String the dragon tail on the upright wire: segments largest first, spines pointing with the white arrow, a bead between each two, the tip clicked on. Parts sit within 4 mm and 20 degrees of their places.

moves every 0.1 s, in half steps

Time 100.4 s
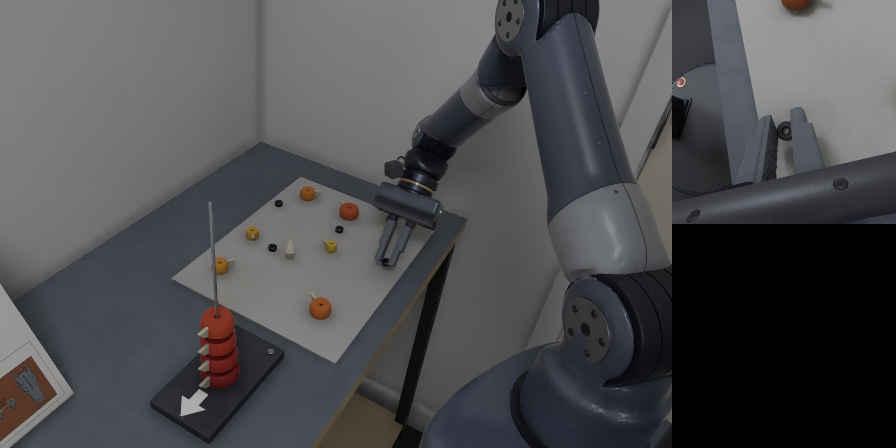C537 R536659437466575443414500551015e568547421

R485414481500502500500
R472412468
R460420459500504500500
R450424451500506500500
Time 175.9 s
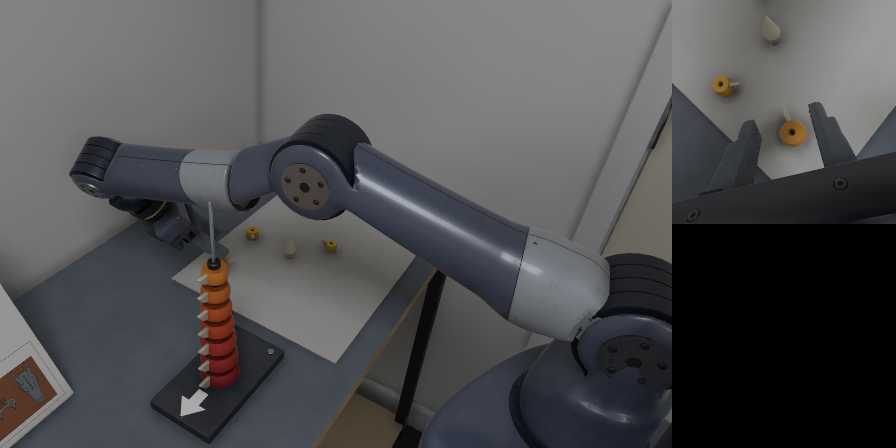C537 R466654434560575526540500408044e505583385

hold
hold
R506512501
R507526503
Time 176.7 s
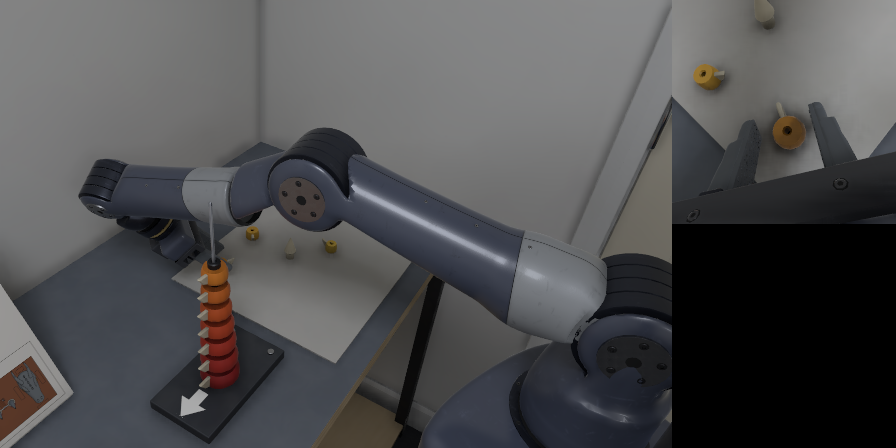C537 R467664435560575526540500408044e504589386

R502514499
hold
R503498501
hold
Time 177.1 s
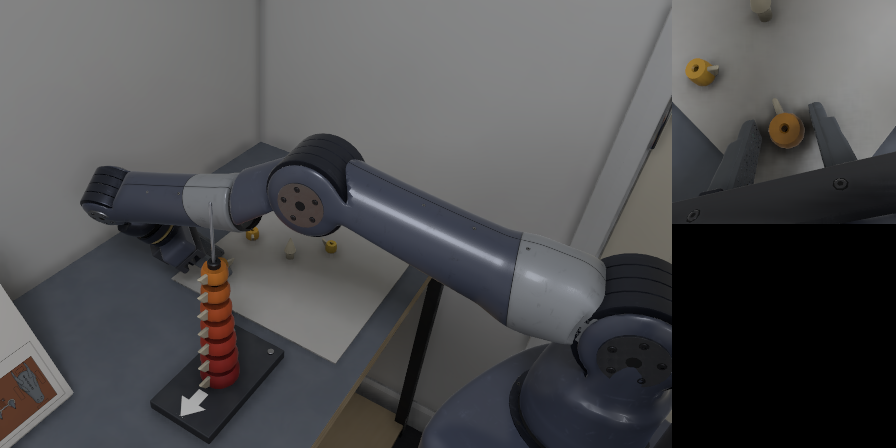C537 R467666435560575526540500408044e504590386

R503498501500500500460
R502498499500500500460
R502498499500500500461
hold
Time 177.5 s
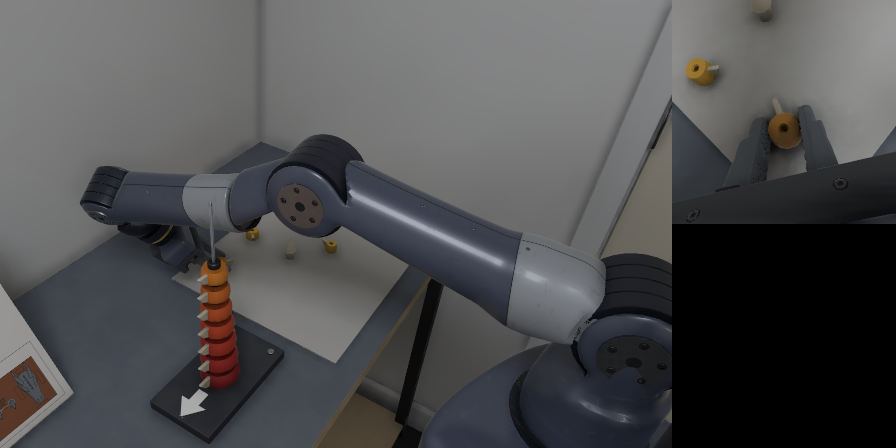C537 R467666435560575526540500408027e504590386

hold
hold
R502494499
R502478499
R503454498
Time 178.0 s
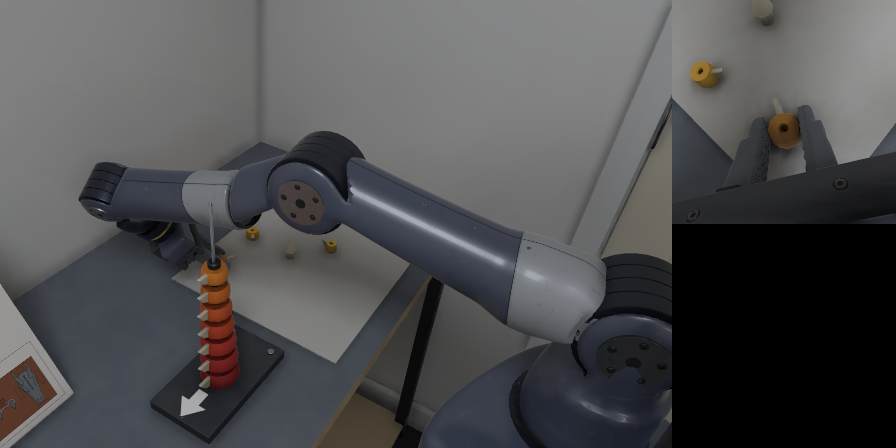C537 R467663434560575526540500408027e504589386

R504426495498506504500
R506412491497514507500
R509418485495530515500
R512430478495546522500
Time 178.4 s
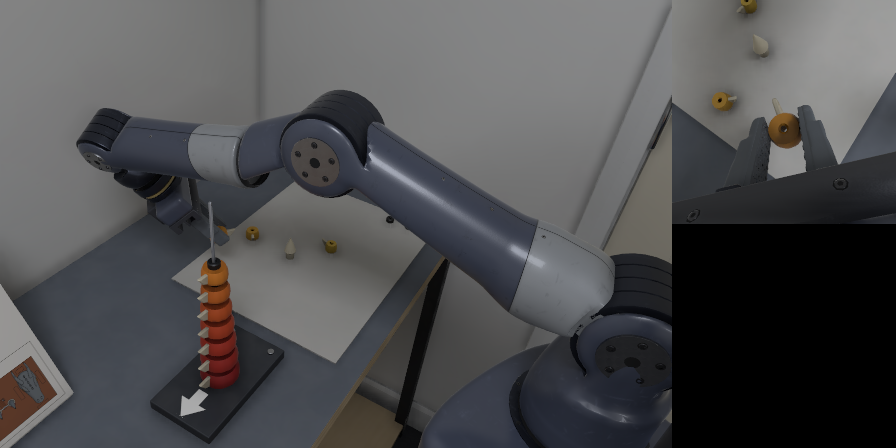C537 R468646432557581515524501403027e507577387

R511440476494554525500
R510446475496554524500
R511448472501554523500
R511448469502556522500
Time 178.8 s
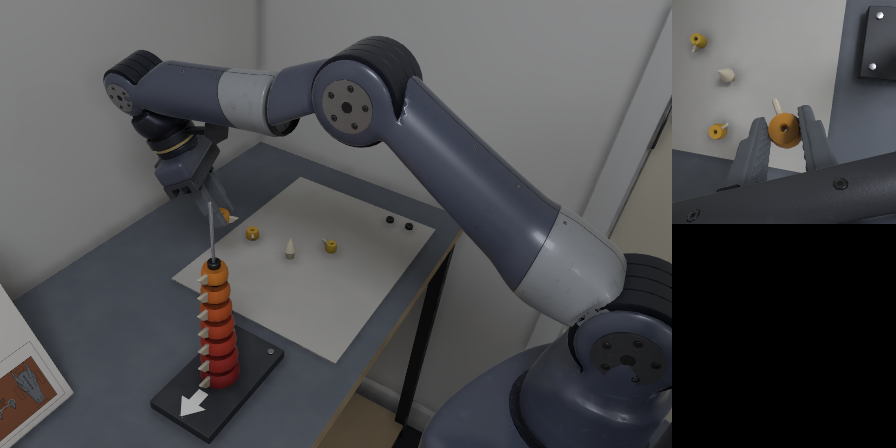C537 R470634426543590494483501401027e515562389

R510450468504556521500
R510448468505556518500
R511446465506558513500
R510448463505558508500
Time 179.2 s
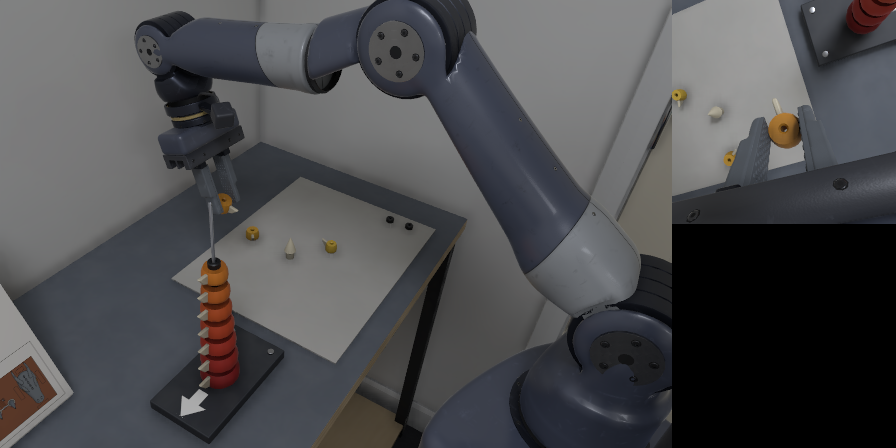C537 R471623419526595482443501418027e525546387

R508448464504556507500
R508446464502558503500
R508446464500560500500
R509446466496558498500
